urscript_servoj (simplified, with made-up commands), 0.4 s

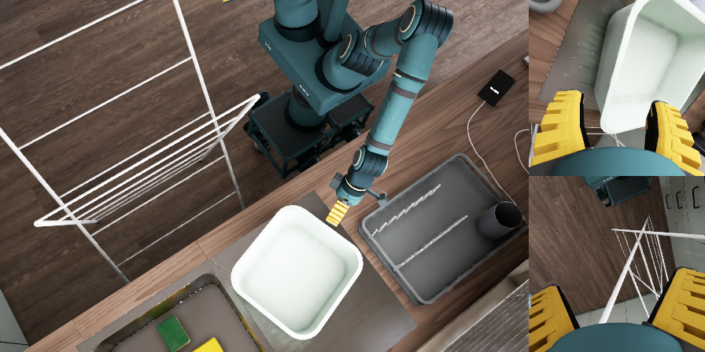R joints -26 -8 0 114 -18 84 43, 344 -152 1306, 0 0 -100, 22 97 0, 87. L joints 40 3 -5 120 -1 17 -114, 406 520 1100, 45 17 -88, 80 37 48, 63. Torso joints 165. Camera 848 703 2365, -25 -28 -93, -82 57 5
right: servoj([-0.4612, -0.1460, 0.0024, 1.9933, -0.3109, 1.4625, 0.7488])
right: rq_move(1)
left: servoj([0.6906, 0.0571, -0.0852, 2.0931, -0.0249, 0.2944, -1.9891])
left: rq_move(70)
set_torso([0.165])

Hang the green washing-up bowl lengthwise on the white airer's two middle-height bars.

left: servoj([0.8165, 0.0770, -0.0132, 2.1185, 0.2889, 0.2393, -2.4440])
left: rq_move(79)
